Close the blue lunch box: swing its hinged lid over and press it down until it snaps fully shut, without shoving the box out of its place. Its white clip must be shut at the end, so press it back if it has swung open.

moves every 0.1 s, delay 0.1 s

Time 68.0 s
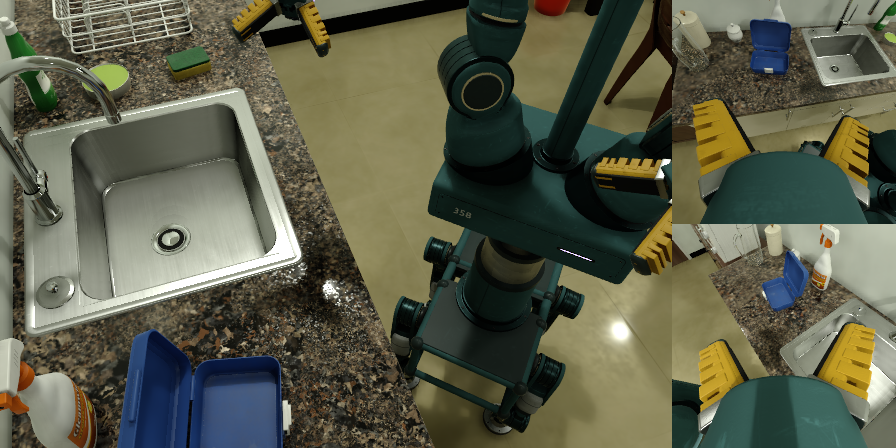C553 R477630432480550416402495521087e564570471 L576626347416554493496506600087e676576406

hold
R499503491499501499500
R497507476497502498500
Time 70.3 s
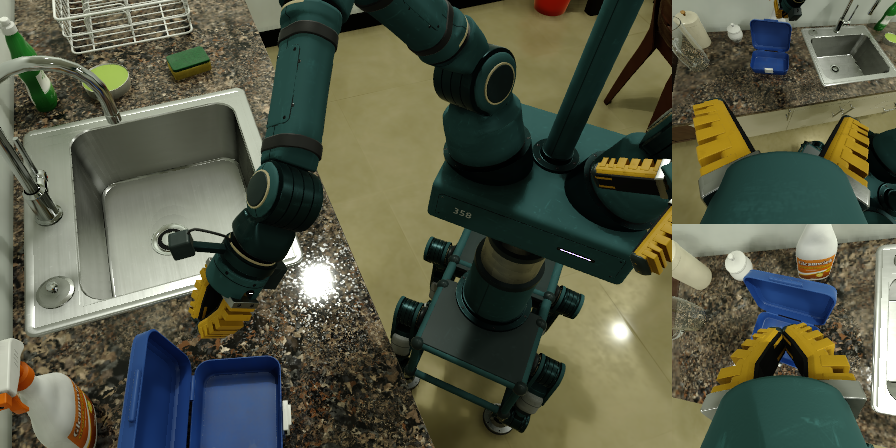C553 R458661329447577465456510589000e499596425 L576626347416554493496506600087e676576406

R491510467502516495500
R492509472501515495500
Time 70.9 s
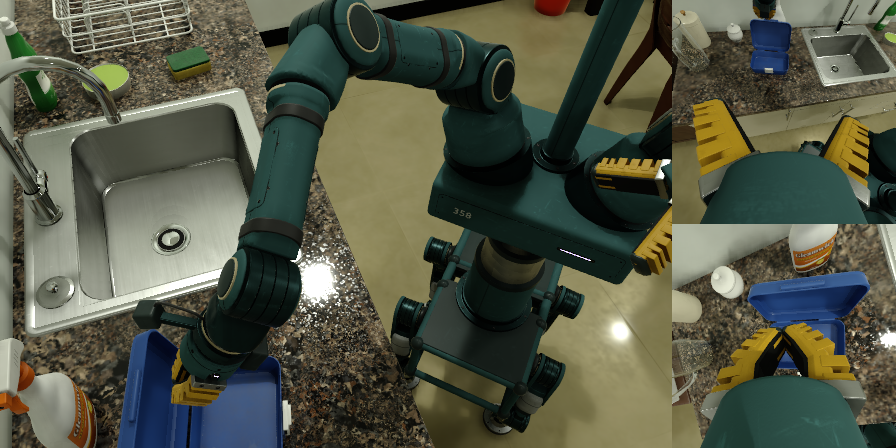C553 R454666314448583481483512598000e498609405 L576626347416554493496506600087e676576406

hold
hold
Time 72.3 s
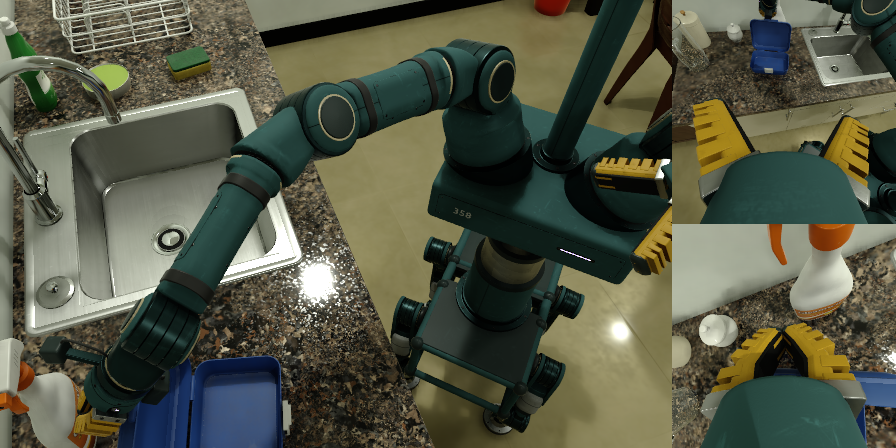C553 R420683311440577478481513597000e492635395 L576626348416554493496506600087e676576406

R511506501
R521495502
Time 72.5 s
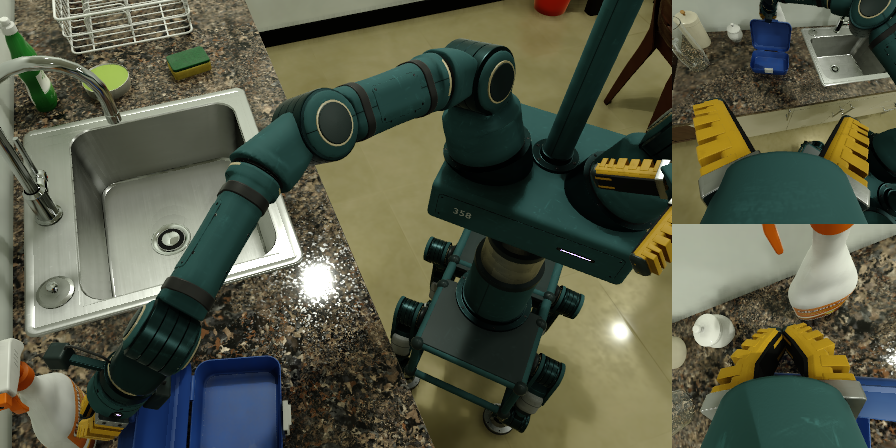C553 R422686311439576477481513597000e491635395 L576626347416554494496506600087e676576406

R527489502
R530487502
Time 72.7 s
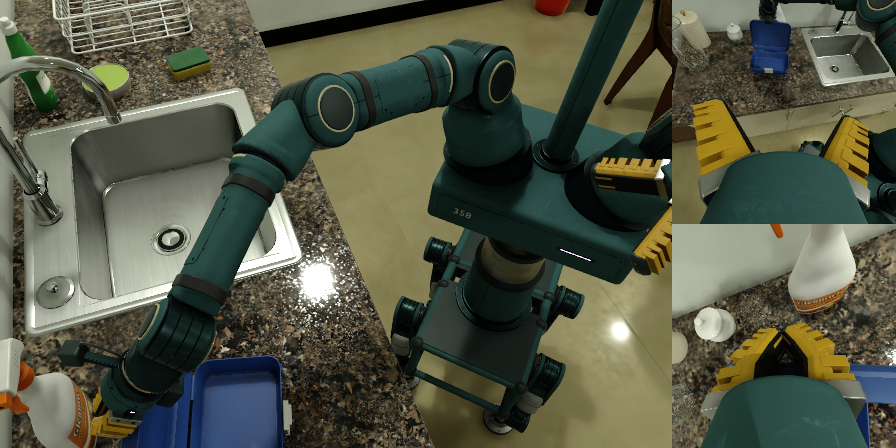C553 R428684312439576477480514597000e492629398 L576626348416554494496506600087e676576406

R531489503
R534493504501500499500
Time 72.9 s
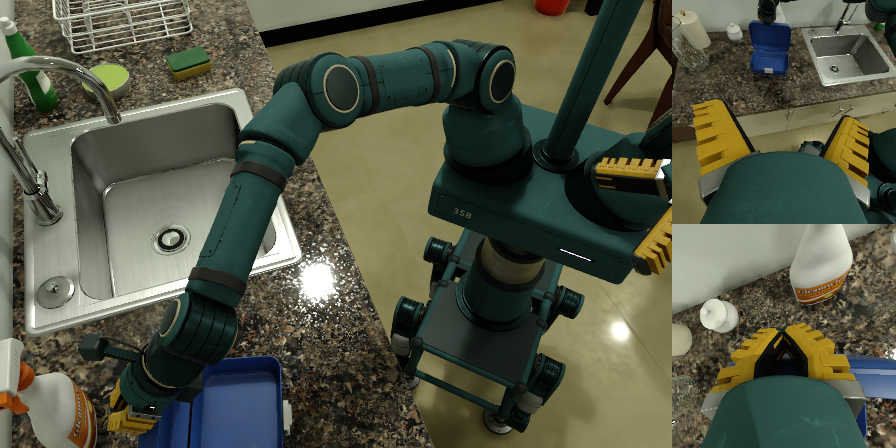C553 R434681312439576477480514597000e493623400 L576626347416554494496506600087e676576406

R537497504
R540504506503502497500
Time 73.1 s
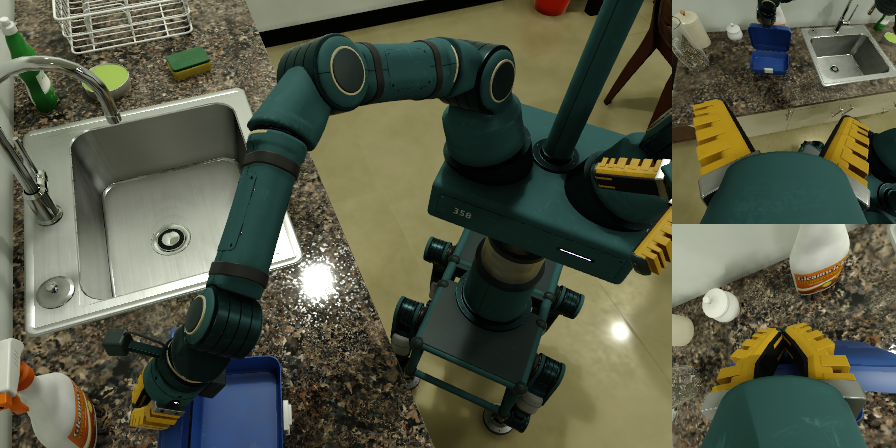C553 R440681313440576477480513597000e494620401 L576626347416554494496506600087e676576406

R542510507504503494500
R545515508505503493500
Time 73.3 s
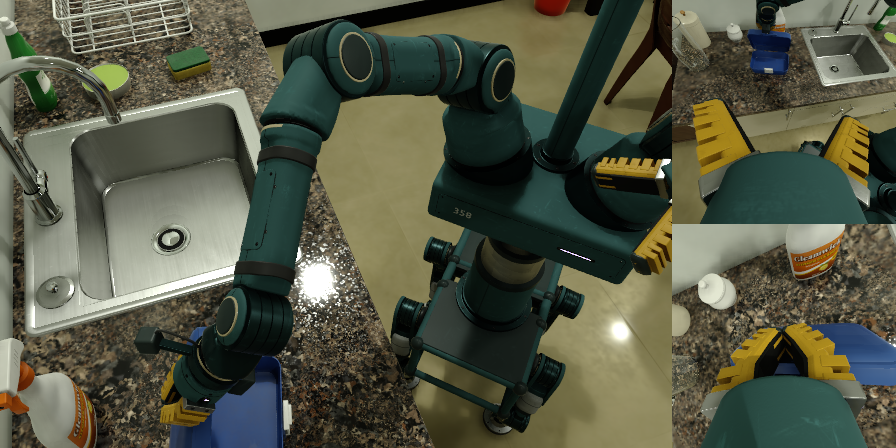C553 R452683315442579481483511598000e497615402 L576626347416554494496506600087e676576406

R547516509505503493500
R548518510505503493500
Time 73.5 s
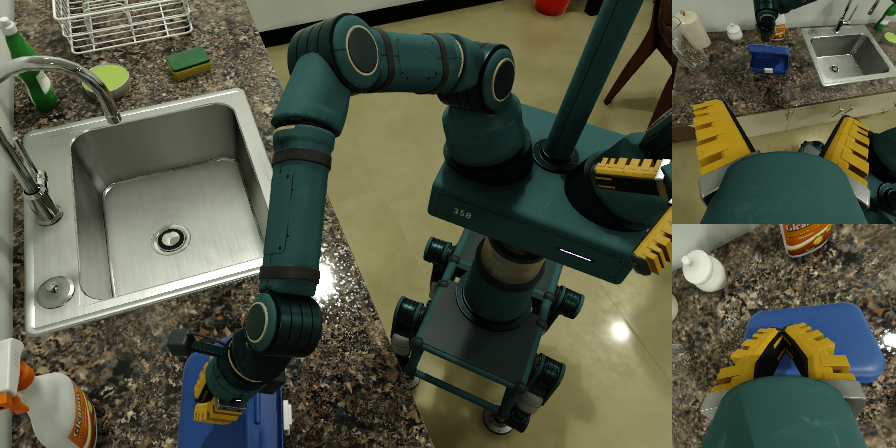C553 R462686317446583485486508599000e499613401 L576626347416554494496506600087e676576406

R548522509505502493500
R543525508505502493500
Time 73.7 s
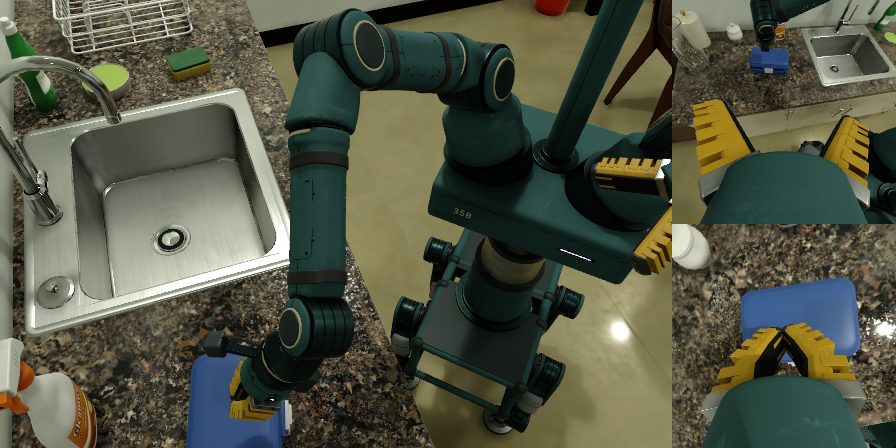C553 R473691319450586489488506599000e501612400 L576626347416554494496506600087e676576406

R539529508505502493500
R529531506505502494500
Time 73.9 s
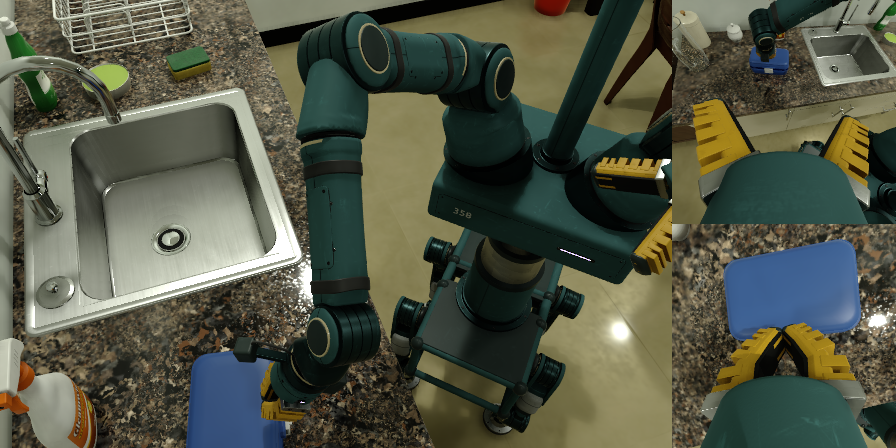C553 R482697321454588493489503599000e502613398 L576626347416554494496506600087e676576406

R519531505504502496500
R510524503
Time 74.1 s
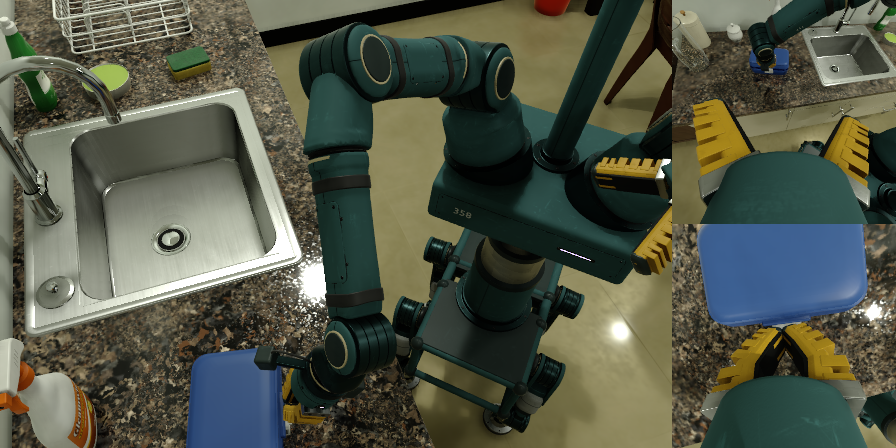C553 R485702322456590496491500600000e502614397 L576626347416554494496506600087e676576406

R505515501500500499500
R502507500
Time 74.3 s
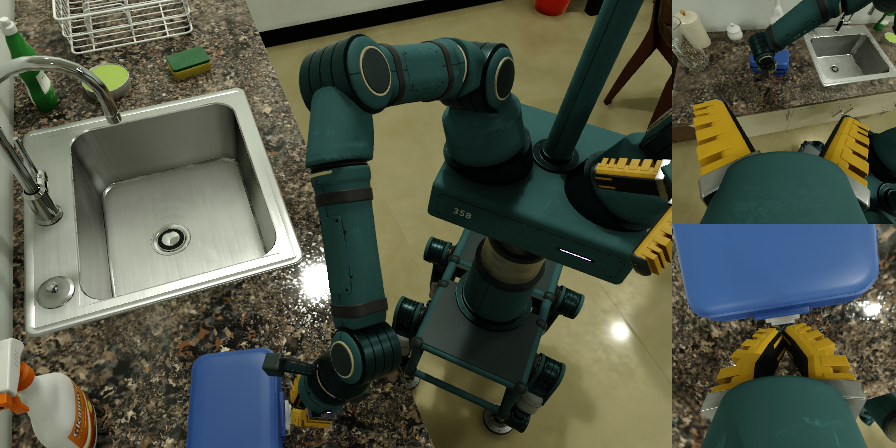C553 R487708322457590496491500600000e502617395 L576626347416554494496506600087e676576406

R500503500
hold
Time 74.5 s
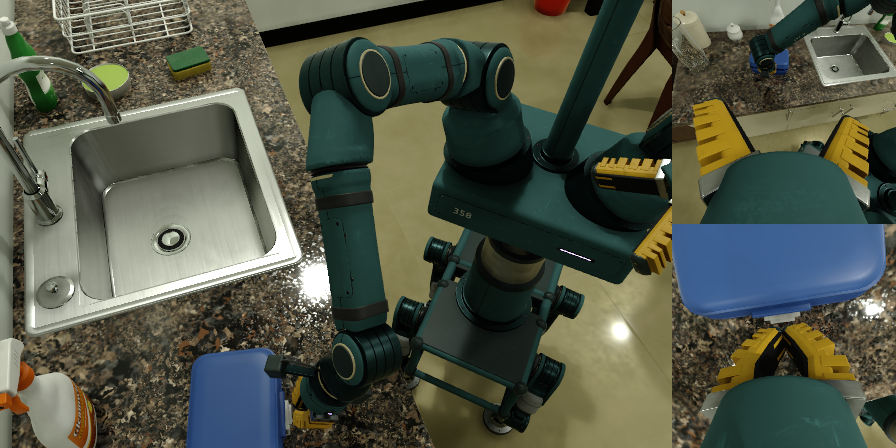C553 R487708322457590496491500600000e502618394 L576626347416554493496506600087e676576406

R500501500
hold
R500500500
